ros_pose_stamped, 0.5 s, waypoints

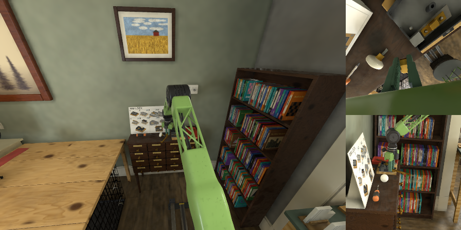R 997 -73 48, 0 0 -100, -65 -76 0, 17. Camera 28 168 744, 86 -26 -43, -29 -96 0
pose: {position: {x: 0.9968, y: -0.0732, z: 0.0476}, orientation: {x: 0.938, y: -0.346, z: -0.001, w: 0.001}}
gripper: {position: 0.0170}

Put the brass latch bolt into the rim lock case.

pose: {position: {x: 1.0141, y: -0.0844, z: 0.0556}, orientation: {x: 0.999, y: -0.037, z: -0.001, w: -0.001}}
gripper: {position: 0.0002}
